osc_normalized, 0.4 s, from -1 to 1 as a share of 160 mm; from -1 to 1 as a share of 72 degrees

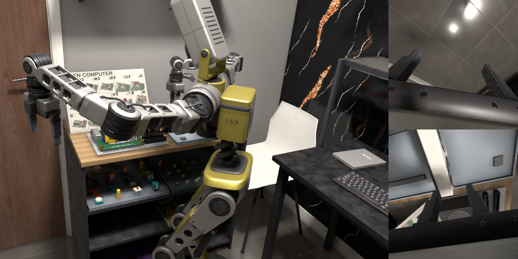R 299 -383 145, 1 0 -100, -68 73 -1, 45. L 432 444 307, 0 0 -100, -92 38 0, 110. Base. Camera -225 1271 798, 22 -88 -41, -96 -27 7

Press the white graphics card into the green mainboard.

[-0.263, -0.397, -0.016, 0.000, 0.000, 0.000, 0.18, 0.000, 0.000, 0.000, 0.000, 0.000, 0.000, -1.00, 0.000, 0.000, 0.000]
